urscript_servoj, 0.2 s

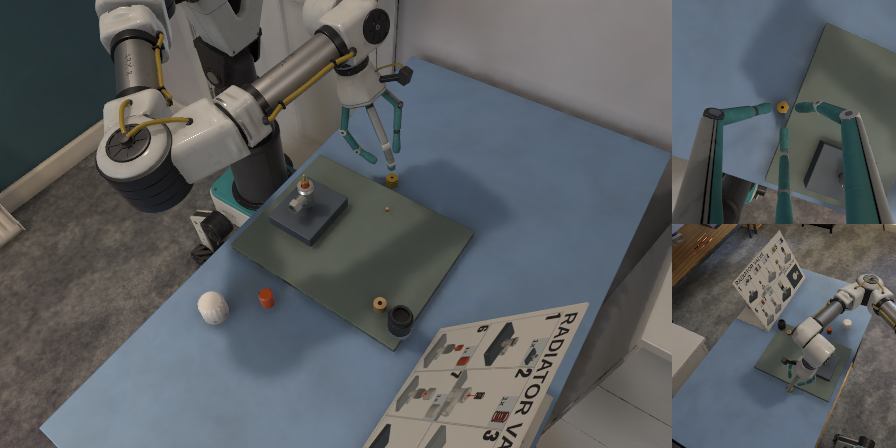R joints 87 46 -76 124 -108 91 -6, 485 -89 77, 31 8 -95, -14 -98 -13, 39, tips 0 -26 200, 23 13 200, -22 13 199. Torso joints 265. Base. Camera 817 -673 779, -37 46 -81, 82 57 -5
servoj([1.5247, 0.8092, -1.3264, 2.1588, -1.8801, 1.5883, -0.0997])
rq_move(197)
set_thumb([0.000, -0.026, 0.200])
set_index([0.023, 0.013, 0.200])
set_middle([-0.022, 0.013, 0.199])
set_torso([0.265])
set_base([0.000, 0.000, 0.0000])

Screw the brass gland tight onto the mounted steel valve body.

servoj([1.5157, 0.8074, -1.3325, 2.1614, -1.8985, 1.5737, -0.1121])
set_middle([-0.022, 0.013, 0.200])
